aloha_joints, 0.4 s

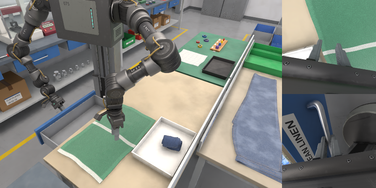R joints 20 39 -105 80 10 4 -63, 240 -158 734, 18 70 -69, -17 -67 -72, 12. L joints 79 47 -115 109 -57 -29 -78, 464 339 965, 19 6 -98, -71 -68 -18, 36. Torso joints 944. Base. Camera 1010 636 1692, -75 -24 -61, -33 94 3
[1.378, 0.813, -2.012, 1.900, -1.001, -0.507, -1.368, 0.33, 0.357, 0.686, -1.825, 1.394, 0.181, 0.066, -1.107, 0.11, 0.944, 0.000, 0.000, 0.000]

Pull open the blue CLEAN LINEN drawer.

[1.411, 0.732, -2.130, 1.654, -0.916, -0.307, -2.114, 0.33, 0.310, 0.842, -1.837, 1.328, 0.230, 0.266, -1.123, 0.00, 0.945, 0.000, 0.000, 0.000]
